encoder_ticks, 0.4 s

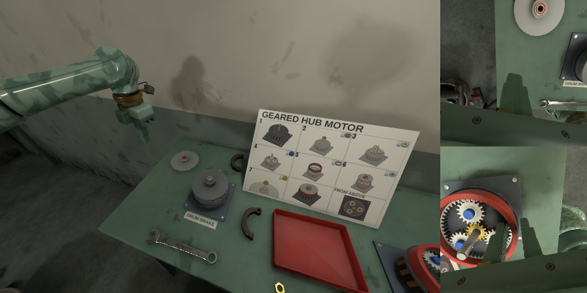R joints 119 117 -107 138 -136 118 -106, 252 -453 92, 1 -1 -100, -100 4 -1, 21. L joints 112 55 -91 94 139 -122 62, 517 325 194, 0 1 -100, -34 -94 -1, 0. Torso joints 279. Base. Camera 174 14 484, 76 13 -64, 17 -99 0
3397,3382,834,3623,500,3389,847,21,3318,2677,1014,3121,3634,656,2755,0,279,0,0,2048

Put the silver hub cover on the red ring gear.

3391,3380,866,3625,509,3410,837,21,3299,2659,1017,3104,3613,672,2745,40,279,0,0,2048
